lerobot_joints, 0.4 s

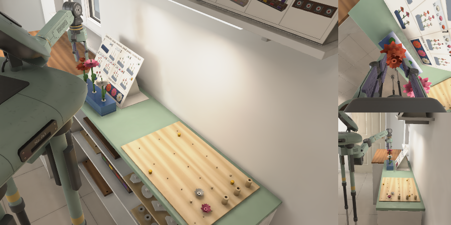R joints -50 110 78 51 76 111 155, 800 229 230, -1 -8 -100, 33 -94 8, 37. Torso joints 612. Base. Camera -362 -563 878, 78 19 -59, 29 -95 7
{"j1.pos": -50.5, "j2.pos": 109.8, "j3.pos": 78.2, "j4.pos": 50.7, "j5.pos": 76.3, "j6.pos": 111.3, "j7.pos": 154.9, "grip.pos": 31, "t1.pos": 612.4, "forward.pos": 0.0, "left.pos": 0.0, "turn_left.pos": 0.0}

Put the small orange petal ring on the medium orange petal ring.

{"j1.pos": -50.9, "j2.pos": 109.1, "j3.pos": 78.3, "j4.pos": 51.9, "j5.pos": 76.4, "j6.pos": 110.6, "j7.pos": 154.4, "grip.pos": 29, "t1.pos": 612.4, "forward.pos": 0.1, "left.pos": 0.0, "turn_left.pos": 0.0}
